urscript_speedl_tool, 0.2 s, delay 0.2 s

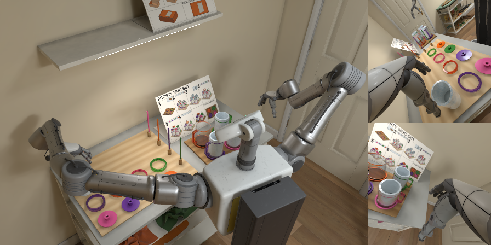R 469 1050 1361, 0 100 0, -42 0 91, 104, tips 9 -10 133, 25 112 135, 7 113 135, -11 113 131. L -506 1115 1005, 0 100 0, -86 0 -50, 101, tips 9 8 134, 26 -110 136, 7 -110 135, -11 -43 71. Base. Camera 1320, 0 64 76, 100 -1 0

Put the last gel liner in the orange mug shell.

speedl(in_tool([0.000, 0.000, 0.000, 0.00, 0.00, 0.00]), a=5) # right
rq_move(0) # right
set_thumb([0.000, 0.000, 0.000]) # right
set_index([0.000, 0.000, 0.000]) # right
set_middle([0.000, 0.000, 0.000]) # right
set_ring([0.000, 0.000, 0.000]) # right
speedl(in_tool([0.000, 0.003, 0.120, 0.00, 0.00, 0.00]), a=5) # left
rq_move(6) # left
set_thumb([0.000, 0.000, 0.000]) # left
set_index([0.000, 0.000, 0.000]) # left
set_middle([0.000, 0.000, 0.000]) # left
set_ring([0.000, 0.000, 0.000]) # left
set_base([0.000, 0.000, 0.00])
